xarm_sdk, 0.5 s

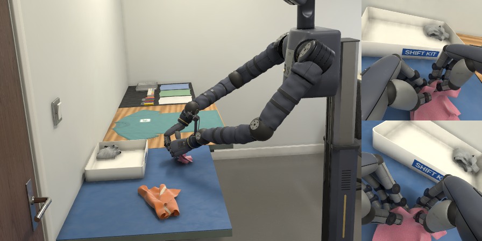R 635 -160 59, -1 21 -98, 100 3 0, 0, tips 15 38 123, 22 52 125, 4 52 126, -13 47 122, -28 49 109. L 613 -122 71, 9 -78 -62, -99 -11 0, 1, tips 15 -34 126, 21 -51 126, 4 -50 127, -12 -48 122, -27 -49 109. Base. Camera 556 1844 748, 2 -97 -26, -100 0 -6
right.set_servo_cartesian([634.6, -159.8, 58.6, -179.8, -11.9, 91.7])
right.set_gripper_position(0)
right.move_thumb(15.2, 38.3, 123.5)
right.move_index(21.9, 51.8, 125.3)
right.move_middle(3.7, 51.5, 125.8)
right.move_ring(-12.6, 46.9, 121.9)
right.move_little(-28.0, 49.4, 109.2)
left.set_servo_cartesian([612.9, -121.8, 71.0, -180.0, -51.9, -83.5])
left.set_gripper_position(9)
left.move_thumb(15.5, -34.5, 125.6)
left.move_index(21.3, -51.5, 126.0)
left.move_middle(3.6, -49.6, 126.6)
left.move_ring(-12.3, -47.8, 121.6)
left.move_little(-27.1, -48.9, 109.2)
base.move(0.0, 0.0, 0.0)

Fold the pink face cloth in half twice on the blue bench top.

right.set_servo_cartesian([632.3, -161.5, 70.4, -180.0, -12.0, 92.0])
right.move_thumb(16.4, 53.7, 117.7)
right.move_index(19.9, 42.2, 121.3)
right.move_middle(4.3, 46.4, 123.3)
right.move_ring(-12.6, 46.8, 121.9)
right.move_little(-27.9, 50.2, 109.2)
left.set_servo_cartesian([613.3, -120.5, 80.8, -180.0, -51.9, -83.5])
left.set_gripper_position(0)
left.move_thumb(17.5, -58.0, 117.8)
left.move_index(19.4, -38.3, 121.0)
left.move_middle(4.7, -42.5, 122.9)
left.move_ring(-12.2, -47.2, 121.4)
left.move_little(-27.5, -49.6, 109.1)
